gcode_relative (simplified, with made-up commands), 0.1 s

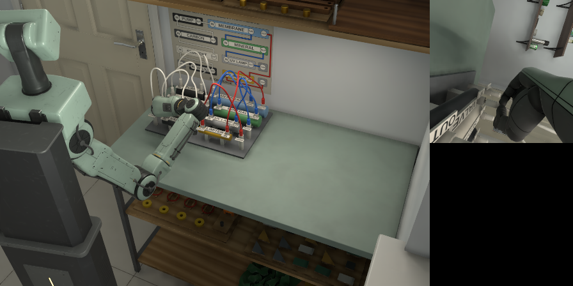R 704 -49 121, 86 28 -43, -29 96 5, 0, tips 23 46 129, 25 62 131, 8 55 75, -14 52 67. Base. Camera -783 -624 1249, 74 18 -65, 21 -98 -4

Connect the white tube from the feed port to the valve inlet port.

G91 G1 X1.3 Y1.0 Z-3.4 A0.0 B0.0 C0.0 S0.6
